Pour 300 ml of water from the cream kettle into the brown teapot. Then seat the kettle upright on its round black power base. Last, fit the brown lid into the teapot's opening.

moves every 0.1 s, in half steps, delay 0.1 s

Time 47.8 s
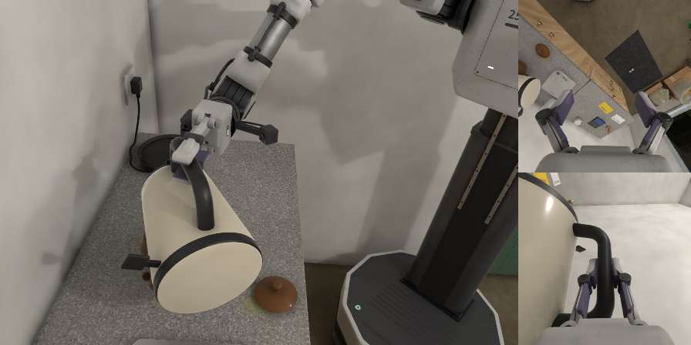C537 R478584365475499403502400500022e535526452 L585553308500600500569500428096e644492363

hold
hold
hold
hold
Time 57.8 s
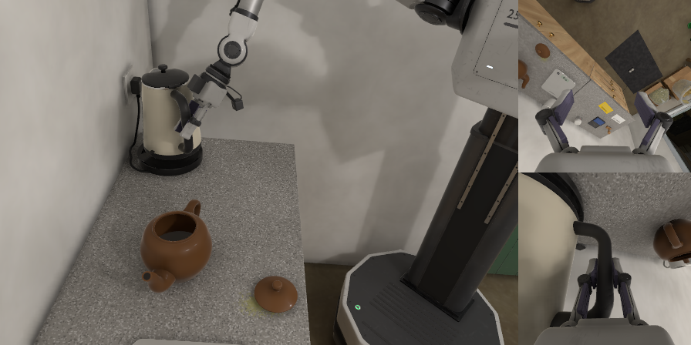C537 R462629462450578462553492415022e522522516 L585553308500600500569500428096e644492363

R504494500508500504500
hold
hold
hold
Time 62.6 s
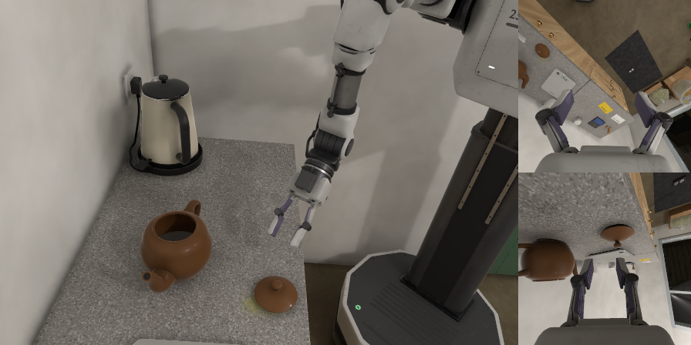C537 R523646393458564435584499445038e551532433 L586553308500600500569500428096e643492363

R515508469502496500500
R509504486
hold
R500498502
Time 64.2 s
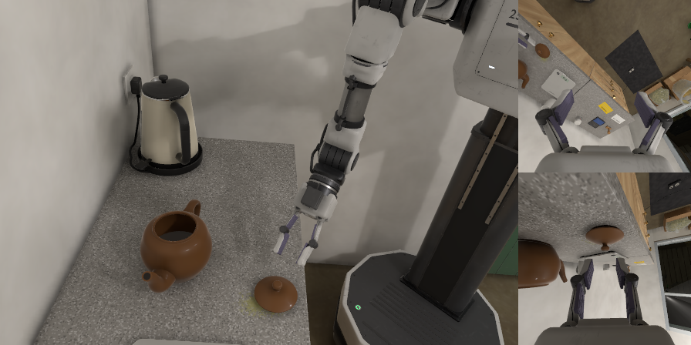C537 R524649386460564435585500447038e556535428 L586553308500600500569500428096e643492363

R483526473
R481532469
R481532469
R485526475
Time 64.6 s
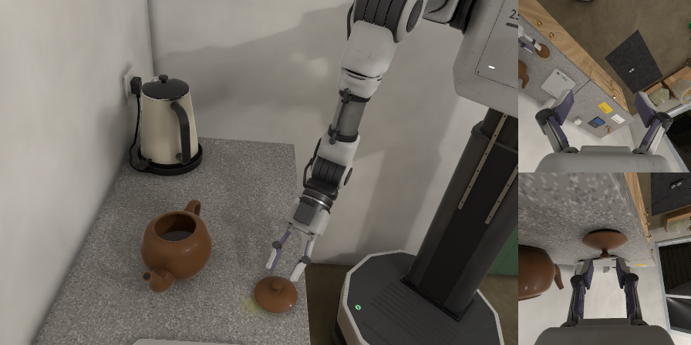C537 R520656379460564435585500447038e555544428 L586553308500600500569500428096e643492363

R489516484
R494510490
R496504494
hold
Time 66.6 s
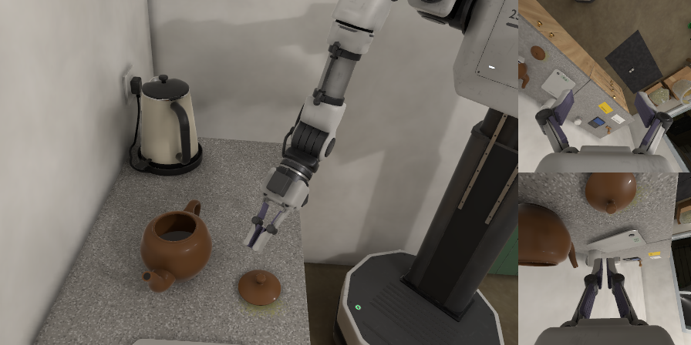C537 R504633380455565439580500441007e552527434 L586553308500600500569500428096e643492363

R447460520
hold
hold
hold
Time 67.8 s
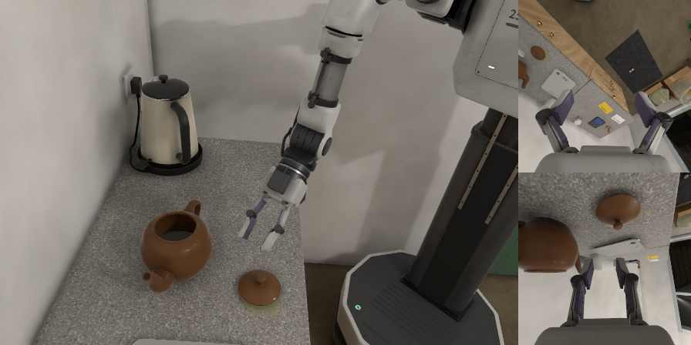C537 R509641387457565437583501444038e548529437 L586553308500600500569500428096e643492363

R543534514
R528520511500496500500
R514508507
R506502504500498500500
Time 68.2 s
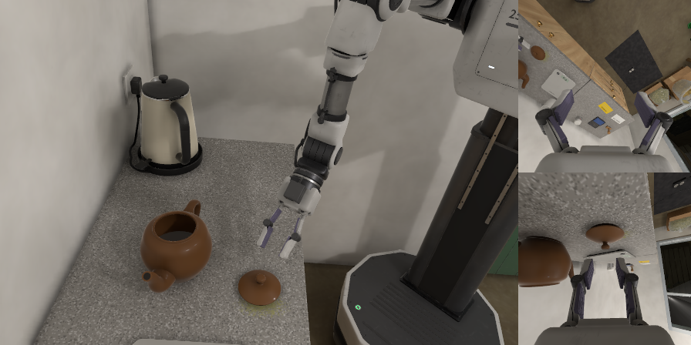C537 R517648389459564435585501447038e549535434 L586553308500600500569500428096e643492363

hold
hold
hold
R498504496
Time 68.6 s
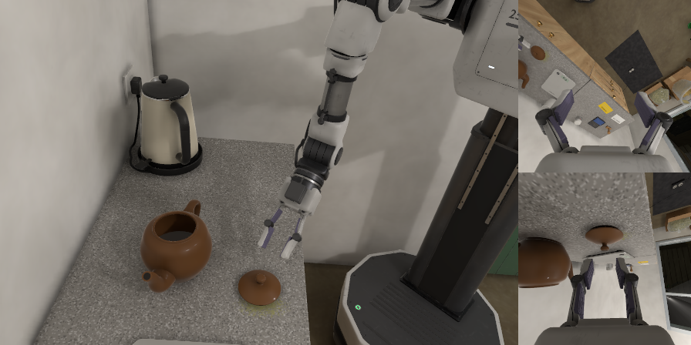C537 R517648390460564435585500448038e549535434 L586553308500600500569500428096e643492363

R494510490
R489520482
R483526471
R481530467
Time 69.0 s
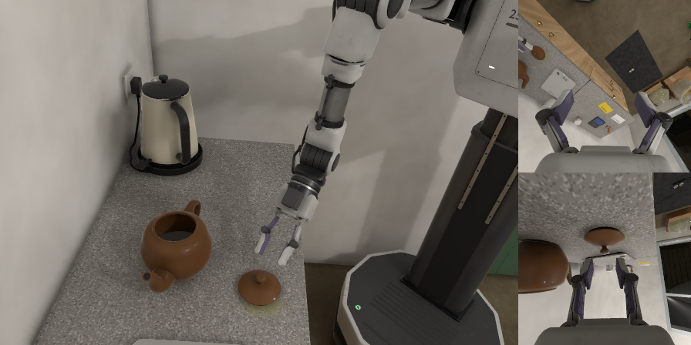C537 R515651386460564435585500448038e549538433 L586553308500600500569500428096e643492363

R481530469
R485526475
R489518482
R494508490
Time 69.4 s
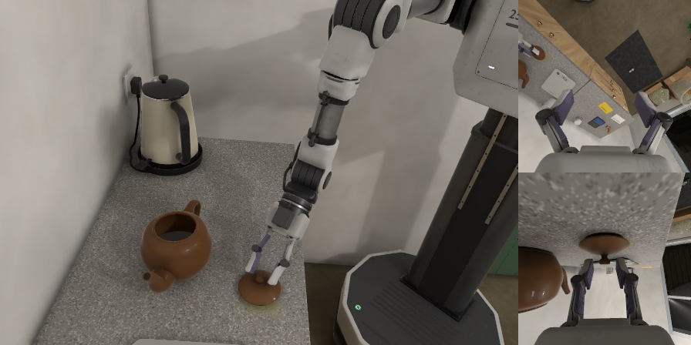C537 R511658380460564435585500448038e549546432 L586553308500600500569500428096e643492363

R498504496
hold
hold
hold
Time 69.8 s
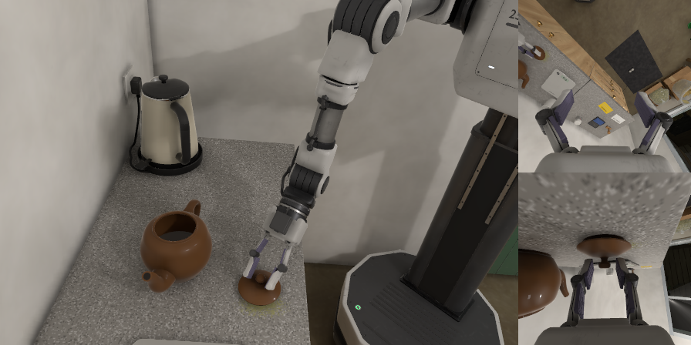C537 R511659379460564435585500448038e549549432 L586553308500600500569500428096e643492363

R502498500500500500473
hold
hold
hold
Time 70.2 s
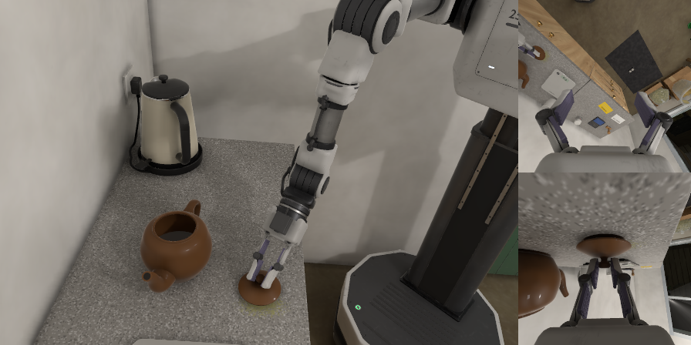C537 R511659379460564435585500448018e549548432 L586553308500600500569500428096e643492363

hold
hold
hold
hold
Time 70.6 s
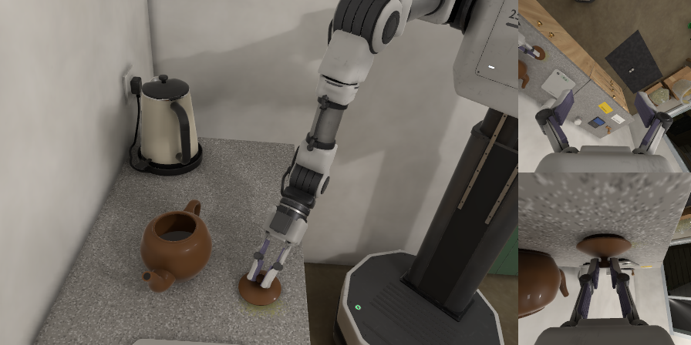C537 R511659379460564435585500448018e549548432 L586553308500600500569500428096e643492363

R498488500
R492474496
R482450489
R473432487
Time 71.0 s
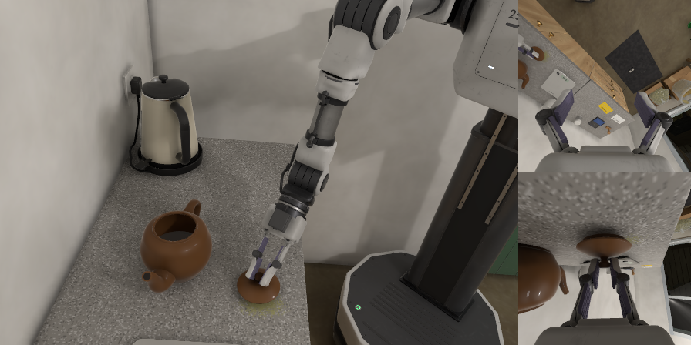C537 R509654378460564435585500448018e549545432 L586553308500600500569500428096e643492363

R461414484
R452408488
R440406494
R432414503
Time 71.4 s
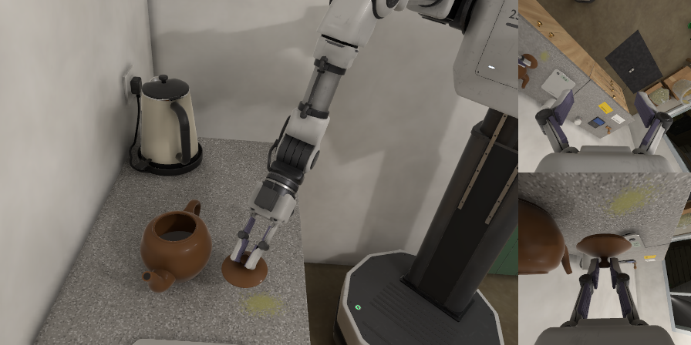C537 R501639375460564435585500448018e548534435 L586553308500600500569500428096e643492363

R423422515
R419434527
R416448541
R418462551
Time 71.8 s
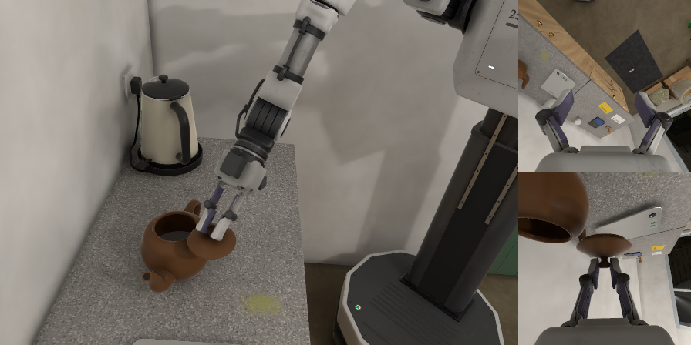C537 R482623379460565435586500448018e540525447 L586553308500600500569500428096e643492363

R428478557
R442492556
R464500545
R481502531
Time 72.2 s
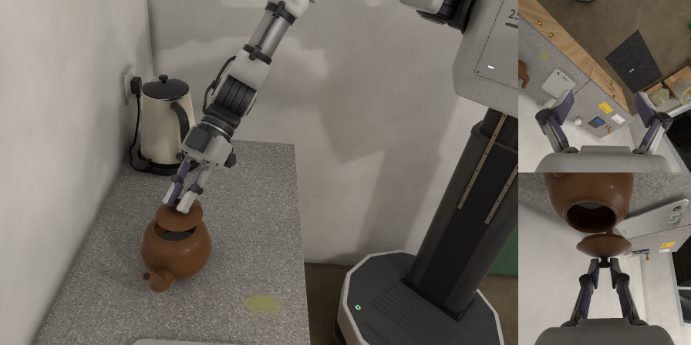C537 R470620389460564435585500448018e534525455 L585553308500600500569500428096e643492363

R495500516
hold
hold
hold
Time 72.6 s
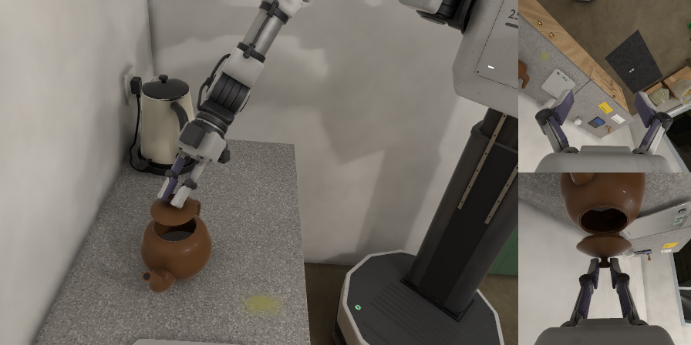C537 R468621391460564435585500448018e532526459 L586553308500600500569500428096e643492363

hold
hold
R508498500
hold
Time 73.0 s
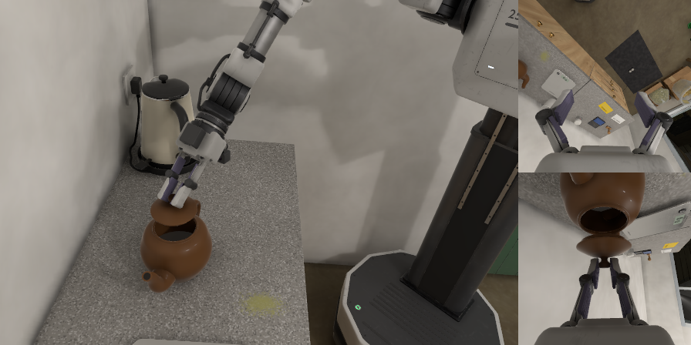C537 R468621391460564435585500448018e532526458 L585553308500600500569500428096e643492363

hold
hold
R504502502
R504508502
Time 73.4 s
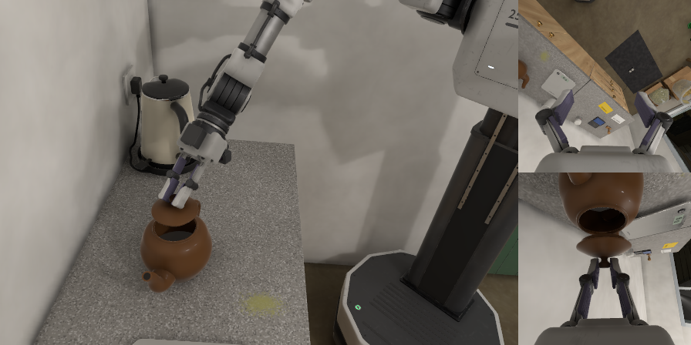C537 R468621391460564435585500448018e532526458 L586553308500600500569500428096e643492363

R504518502
R504524500
R504528500
R504526502
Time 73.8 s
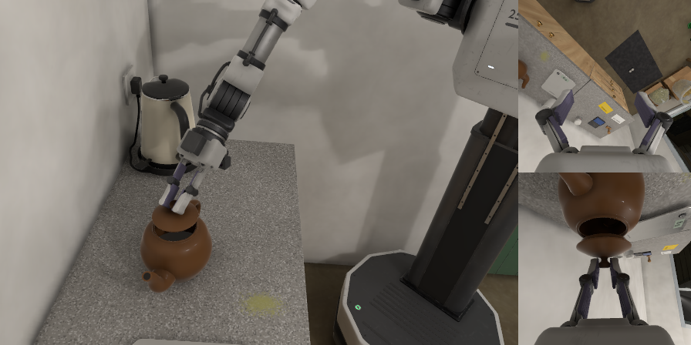C537 R468626391460564435585500448018e531530457 L586553308500600500569500428096e643492363

R504522502
R504516502
R504512502
R504510502
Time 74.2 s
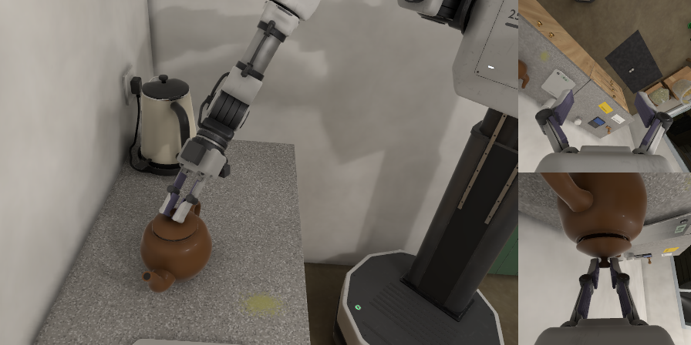C537 R468630391460564435585500448018e531533456 L586553308500600500569500428096e643492363

R504506500
R504502500
hold
hold
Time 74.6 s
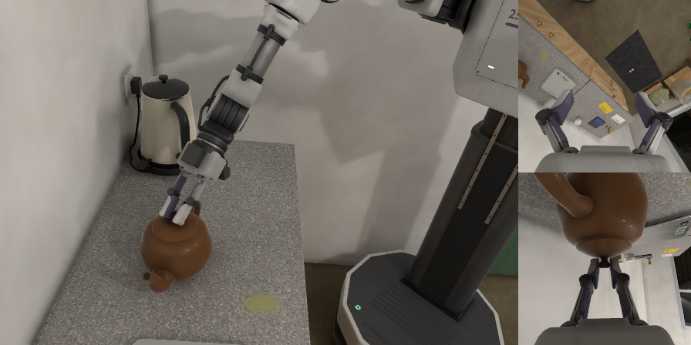C537 R468631391460564435585500448018e531535456 L586552308500600500569500428096e643492363

R504502502500500500522
hold
hold
hold
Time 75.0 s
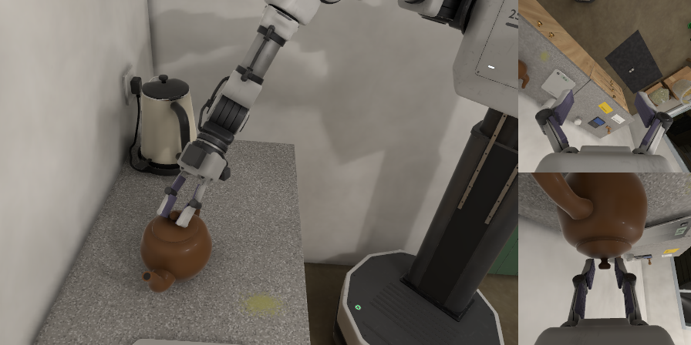C537 R468632391460564435585500448040e531535456 L586553308500600500569500428096e643492363

hold
hold
R506494504
R510490508
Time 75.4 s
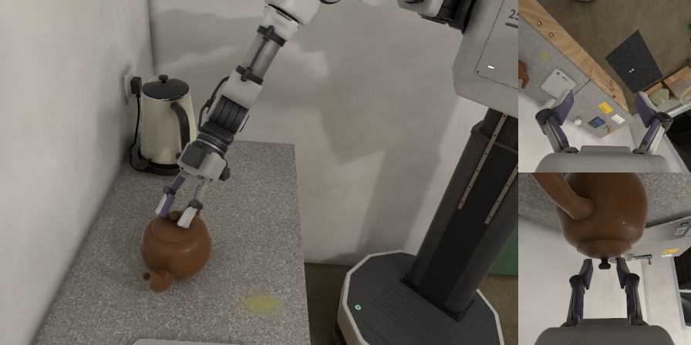C537 R468632391460564435585500448040e531535456 L586553308500600500569500428096e643492363

R515480519
R521470529
R528460541500500500513
R536452549
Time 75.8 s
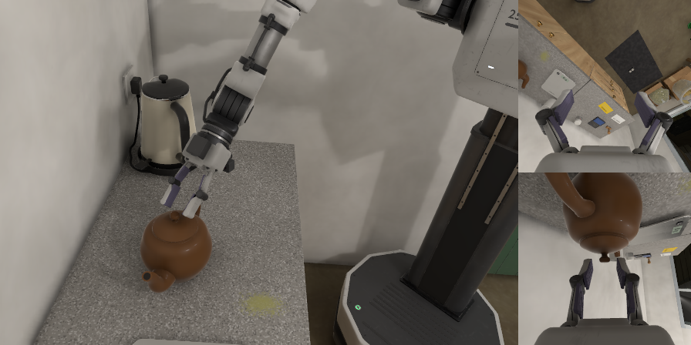C537 R471628396460564435585500448041e530530459 L585553308500600500569500428096e643492363

R540448558500500500530
R543444564
R541444564500500500526
R538452556
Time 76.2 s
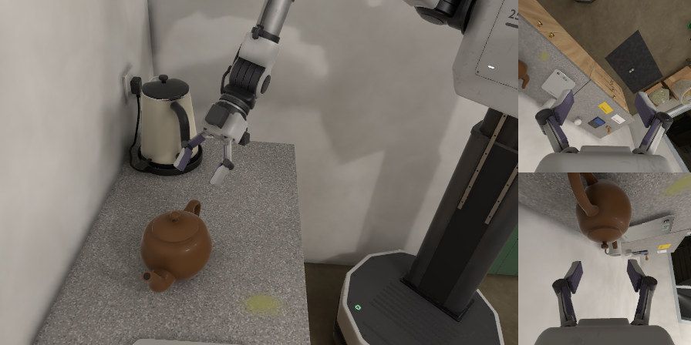C537 R478617408459564435585501447076e530516470 L586553308500600500569500428096e643492363

R532462545500498498512
R525472531
R513484517
R508494508
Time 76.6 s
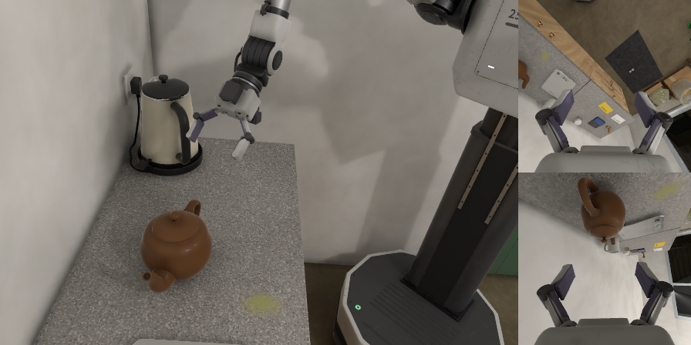C537 R484610416460564434585500448096e531507483 L586552309500600500569500428096e643492363

hold
hold
hold
R504496500
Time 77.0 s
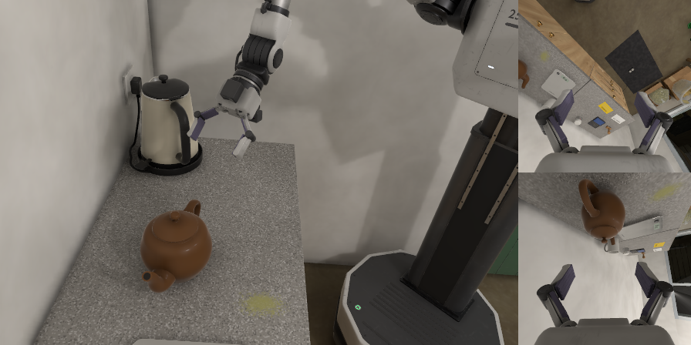C537 R484610416460564434586500448096e530507483 L585553308500600500569500428096e643492363

hold
hold
hold
hold
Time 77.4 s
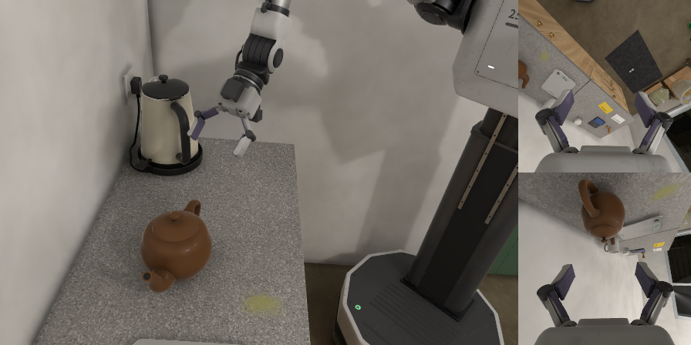C537 R484610416460564434586500448096e531506483 L585553308500600500569500428096e643492363

hold
hold
hold
hold
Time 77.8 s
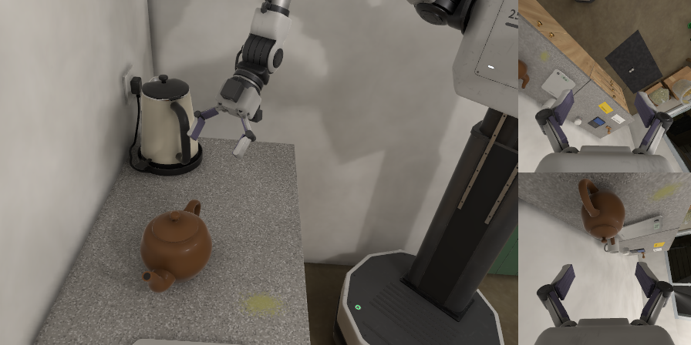C537 R484610416460564434586500448096e531506483 L585553308500600500569500428096e643492363

done
